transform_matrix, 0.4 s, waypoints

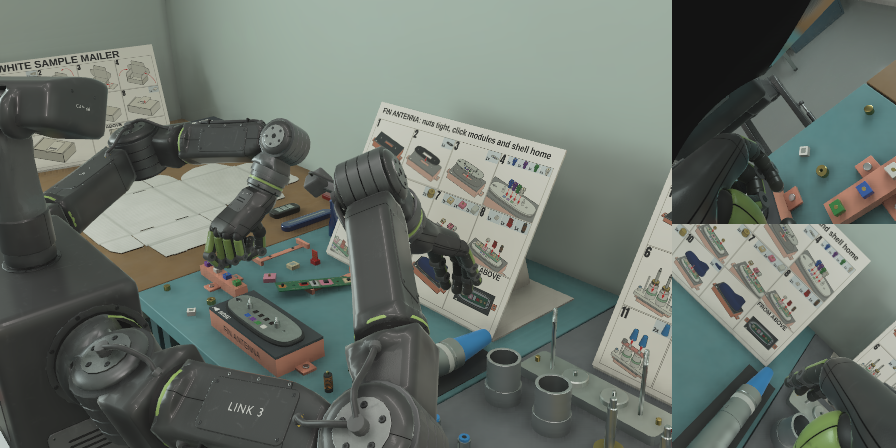R 410 -274 152, 0 1 -100, 98 18 1, 96, tips 15 -12 123, 21 106 124, 4 106 125, -13 107 122, -28 104 102. L 365 128 67, 1 0 -100, 100 0 1, 14, tips 17 -26 106, 18 -65 107, 6 -43 72, -10 -40 65, -21 -39 59. Base. Camera -173 -929 641, 53 75 -40, 80 -59 -6
right matrix: -0.178 0.984 0.004 0.410 0.984 0.178 0.008 -0.274 0.008 0.006 -1.000 0.152; gripper: 0.096; thumb: 0.015 -0.012 0.123; index: 0.021 0.106 0.124; middle: 0.004 0.106 0.125; ring: -0.013 0.107 0.122; little: -0.028 0.104 0.102
left matrix: 0.001 1.000 0.014 0.365 1.000 -0.002 0.003 0.128 0.003 0.014 -1.000 0.067; gripper: 0.014; thumb: 0.017 -0.026 0.106; index: 0.018 -0.065 0.107; middle: 0.006 -0.043 0.072; ring: -0.010 -0.040 0.065; little: -0.021 -0.039 0.059
base: 0.000 0.000 0.000

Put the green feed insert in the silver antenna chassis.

right matrix: -0.178 0.984 0.004 0.410 0.984 0.178 0.007 -0.274 0.007 0.005 -1.000 0.152
left matrix: -0.003 1.000 0.012 0.372 1.000 0.003 0.000 0.157 0.000 0.012 -1.000 0.038; index: 0.017 -0.067 0.107; middle: 0.006 -0.043 0.074; ring: -0.010 -0.041 0.066
